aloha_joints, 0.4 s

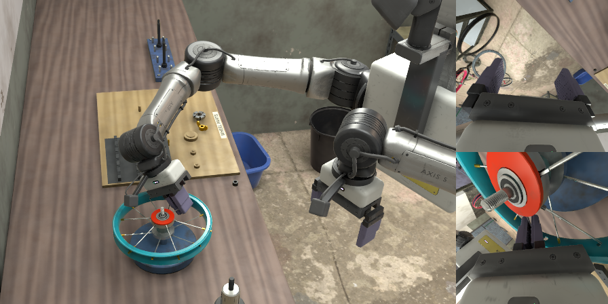R joints 97 46 -102 80 -47 81 5, 562 -243 935, -27 53 -81, 31 -75 -59, 4. L joints 122 32 -98 94 118 -97 62, 500 136 1139, 0 0 -100, 0 -100 0, 94. Torso joints 223. Base. Camera 1157 561 1830, -54 -60 -60, -77 64 5
[2.136, 0.558, -1.713, 1.642, 2.059, -1.699, 1.082, 1.00, 1.692, 0.806, -1.787, 1.396, -0.828, 1.420, 0.081, 0.04, 0.223, 0.000, 0.000, 0.000]

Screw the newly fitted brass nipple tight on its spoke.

[2.136, 0.557, -1.712, 1.641, 2.059, -1.700, 1.081, 1.00, 1.680, 0.808, -1.778, 1.388, -0.812, 1.424, 0.061, 0.10, 0.223, 0.000, 0.000, 0.000]
